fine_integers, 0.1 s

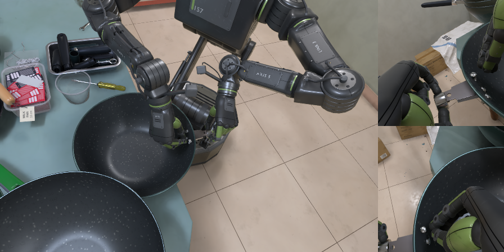R 492 136 110, -44 39 -81, 90 24 -37, 0, tips 16 42 123, 24 50 126, 6 49 125, -10 41 61, -22 40 55. L 420 197 85, 39 -9 -92, -74 -63 -25, 12, tips 17 -27 107, 18 -64 108, 6 -45 64, -10 -43 56, -22 -42 51. Camera 849 244 750, -53 -15 -83, -48 86 16
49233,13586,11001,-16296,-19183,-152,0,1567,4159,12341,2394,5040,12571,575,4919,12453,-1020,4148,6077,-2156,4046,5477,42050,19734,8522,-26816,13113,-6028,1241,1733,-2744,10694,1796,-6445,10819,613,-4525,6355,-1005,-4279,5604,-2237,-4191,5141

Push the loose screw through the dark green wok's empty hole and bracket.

49410,13736,11492,-16014,-20659,89,0,1617,4387,12274,2351,4769,12420,571,4844,12411,-1031,4160,6093,-2107,4053,5439,42053,19731,8532,-26799,13124,-6031,0,1673,-2960,10577,1900,-5830,10512,615,-4523,6364,-1041,-4323,5627,-2203,-4189,5163
